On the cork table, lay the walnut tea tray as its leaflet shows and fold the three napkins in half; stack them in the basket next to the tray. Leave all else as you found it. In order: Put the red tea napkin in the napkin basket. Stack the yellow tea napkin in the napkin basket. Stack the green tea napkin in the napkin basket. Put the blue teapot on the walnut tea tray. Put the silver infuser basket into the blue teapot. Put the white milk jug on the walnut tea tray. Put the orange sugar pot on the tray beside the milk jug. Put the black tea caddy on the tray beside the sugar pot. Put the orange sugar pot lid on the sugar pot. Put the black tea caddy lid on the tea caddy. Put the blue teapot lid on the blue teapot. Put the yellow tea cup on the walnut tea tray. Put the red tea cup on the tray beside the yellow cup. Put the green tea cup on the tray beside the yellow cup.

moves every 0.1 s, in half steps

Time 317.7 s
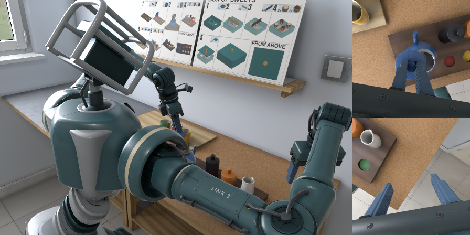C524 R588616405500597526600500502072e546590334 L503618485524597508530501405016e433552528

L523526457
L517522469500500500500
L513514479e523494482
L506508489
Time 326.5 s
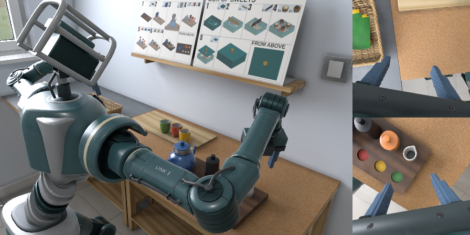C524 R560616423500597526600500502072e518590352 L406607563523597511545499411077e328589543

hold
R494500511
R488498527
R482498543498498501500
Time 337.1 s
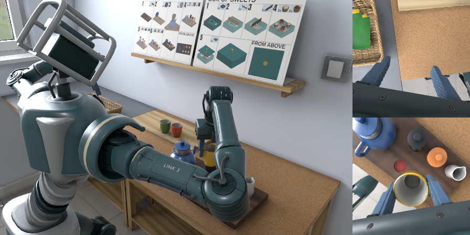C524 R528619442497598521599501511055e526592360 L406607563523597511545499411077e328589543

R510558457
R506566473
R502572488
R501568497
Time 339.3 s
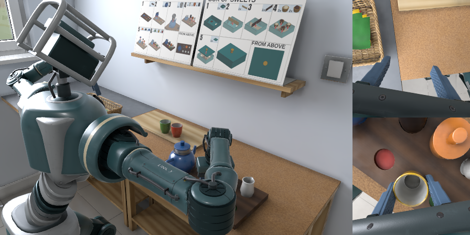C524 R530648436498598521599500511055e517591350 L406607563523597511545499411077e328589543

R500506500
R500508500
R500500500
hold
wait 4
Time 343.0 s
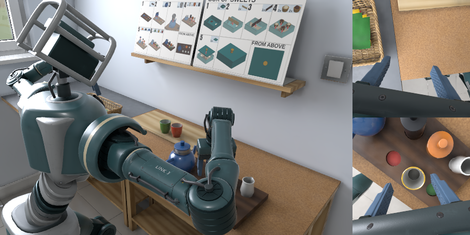C524 R529632435497598521599501511072e517591351 L406607563523597511545499411077e328589543

R494454531
R490450542500498500500
R484452555502496499500
R484460568503494501500
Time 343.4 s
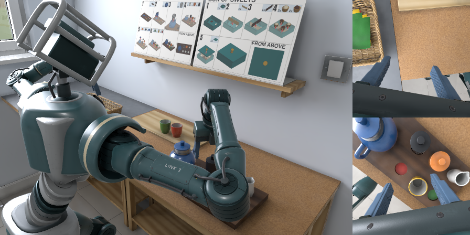C524 R527620447496597522599500514072e526593362 L406607563523597511545500411077e328589543

R481474578503494501500
R481482582503494501500e545502589
R479484583504494500500e538496588
R479490583504494500500e529496588
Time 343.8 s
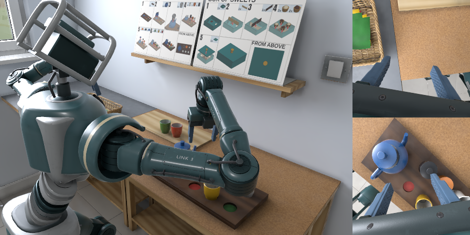C524 R522616465495597524598501519072e536594382 L406607563523597511545500411077e328588543

R480496585504494500500
R480500585504494500500
R479504583504494500500
R479504583504494500500
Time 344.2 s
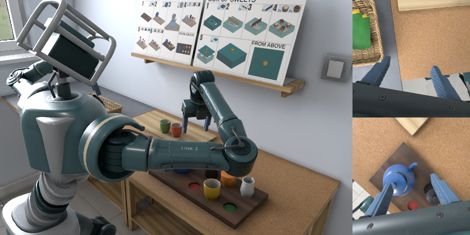C524 R517616483493596526597501523072e540594401 L406607563523597511545500411077e328588543

R480504585503492501500
R480506585503492501500
R479506583504494500500
R479510583504496498500
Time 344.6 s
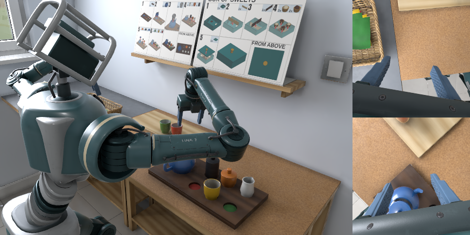C524 R512618502491596527596501528072e539594419 L406607563523597511545500411077e328588543

R479514583504496498500
R480522580
R482526580503498501500
R482528580
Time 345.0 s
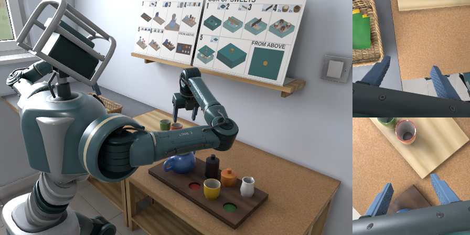C524 R508623520490596528595501530072e535595435 L406607563523597511545500411077e328588543

R480528580502498499500
R481530578502498499500
R481530578
R484534568
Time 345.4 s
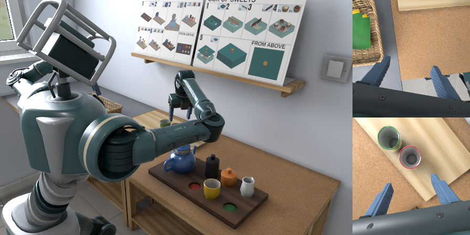C524 R504629536490596528595500531072e527596450 L406607563523597511545500411077e328588543

R489538555
R493536538503500501500
R495530524
R498516512
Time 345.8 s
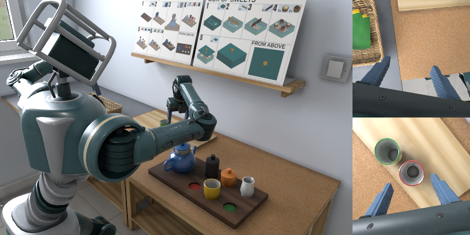C524 R501637545490595529595500532072e521599456 L406607563523597511545500411077e328588543

R500506504
hold
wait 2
R500502500
R501506502
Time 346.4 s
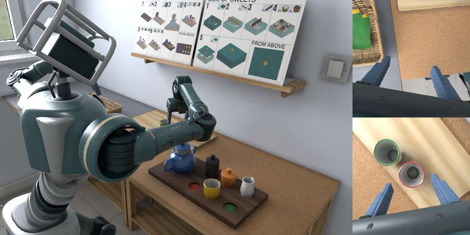C524 R501637545490595529595500532072e521599457 L406607563523597511545499411077e328588543

R499508503
R499510503
R499510503
R500510504
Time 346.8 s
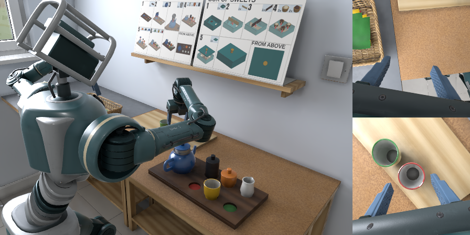C524 R501639546490595529595500531072e521600457 L406607563523597511545499411077e328588543

R500510504
R500512504
R500512504
R499510503
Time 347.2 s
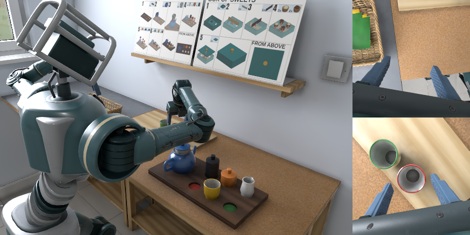C524 R501642547490595529595500532072e520601458 L406607563523597511545499411077e328588543

R499510503
R499510503
R500510504
R500510504
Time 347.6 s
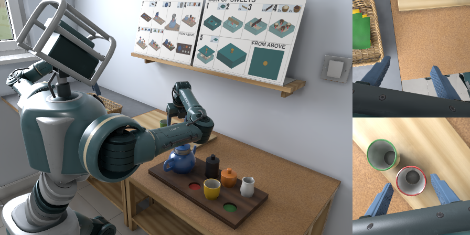C524 R501644547490595529595500532072e520602458 L406607563523597511545499411077e328588543

R499510503
R499510503
R500510504
R500512504
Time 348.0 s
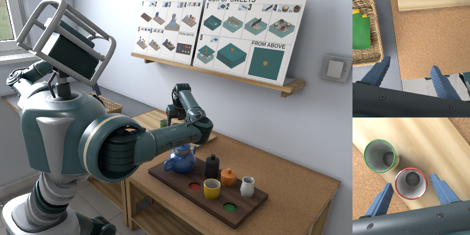C524 R501646548490595529595500532072e519603458 L406607563523597511545499411077e328588543

R500512504
R499510503
R499510503
R499508503
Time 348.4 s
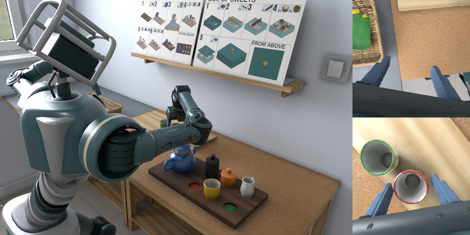C524 R500649549490595529595500532072e518604459 L406607563523597511545500411077e328588543

R499506503
hold
hold
R500498500500500500490
hold
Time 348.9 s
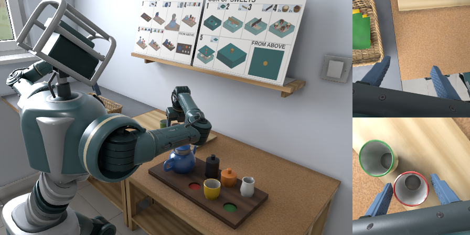C524 R500649549490595529595500532072e518604459 L406607563523597511545499411077e328588543

R500500500
hold
hold
hold
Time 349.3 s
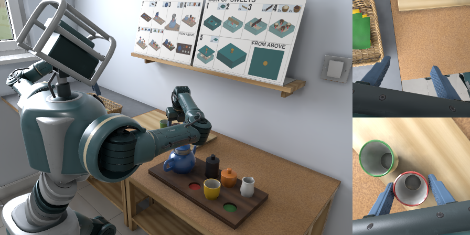C524 R500649549490595529595500532062e518604459 L406607563523597511545499411077e328588543

R502500499500500500489
hold
R500500500
R500500500500500500490
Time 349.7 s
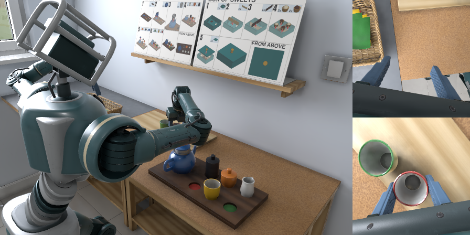C524 R500649549490595529595500532055e518604459 L406607563523597511545499411077e328588543

R500500500500500500490
R500500500500500500490
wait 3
R500488500
R499474498
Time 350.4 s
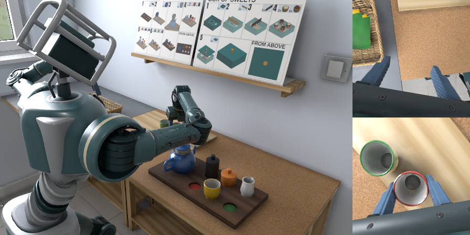C524 R500648549490595529595500532054e518604459 L406607563523597511545499411077e328588543

R499456498
R501442497
R500430496
R500428489
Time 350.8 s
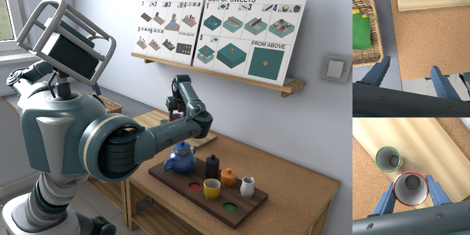C524 R500634548490595529595500532054e519598459 L406607563523597511545499411077e328588543

R503432472500498500500
R506438458
R508444448500498500500
R508446442500496500500
